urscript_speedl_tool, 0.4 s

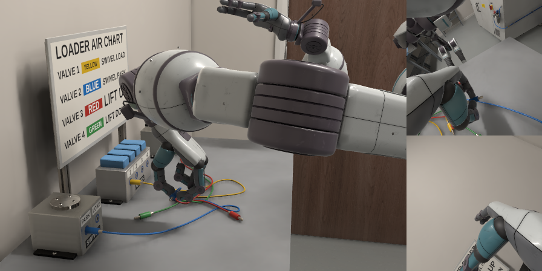R 101 38 1355, -83 -13 -55, -51 -24 83, 119, tips 21 -14 152, 30 130 154, 6 130 155. L -61 416 890, -20 98 -1, -97 -20 15, 0, tips 23 -45 132, 27 -69 135, 9 -55 79. Camera 488, 0 30 96, 100 0 0

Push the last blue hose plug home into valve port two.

speedl(in_tool([0.000, 0.000, 0.000, 0.00, 0.00, 0.00]), a=5) # right
rq_move(0) # right
set_thumb([0.000, 0.000, 0.000]) # right
set_index([0.000, 0.000, 0.000]) # right
set_middle([0.000, 0.000, 0.000]) # right
speedl(in_tool([-0.049, 0.010, -0.019, -0.57, -0.09, 0.37]), a=5) # left
rq_move(255) # left
set_thumb([0.000, 0.000, 0.000]) # left
set_index([0.000, 0.000, 0.000]) # left
set_middle([0.000, 0.000, 0.000]) # left
